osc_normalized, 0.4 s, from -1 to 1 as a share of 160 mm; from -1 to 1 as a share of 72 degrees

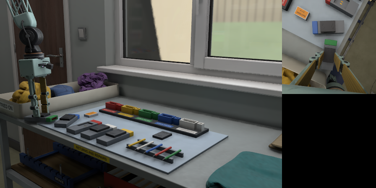R 305 -444 59, 0 -8 -100, -94 -34 3, 47. Base. Camera -406 -1681 439, 74 64 -22, 66 -75 0

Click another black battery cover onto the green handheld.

[0.003, -0.004, -0.037, 0.000, 0.000, 0.000, 0.34, 0.000, 0.000, 0.000]
